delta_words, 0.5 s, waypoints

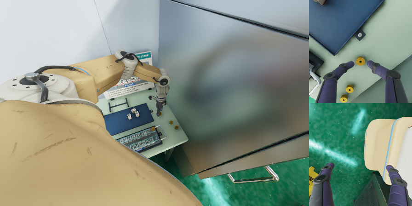R 210 924 -297, 0 100 0, -73 0 68, 126, tips 0 -74 146, 0 74 147. L 40 638 440, 0 100 0, 37 0 93, 31, tips 0 24 146, 0 -23 147. Base. Head 43 50. Camera 1520, 0 77 64, 100 0 0

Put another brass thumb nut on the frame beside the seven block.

R up 1 tipaway 0t500500500i500500500 L left 2 down 14 tipaway 0 close 23t500493500i500507500 B500500499
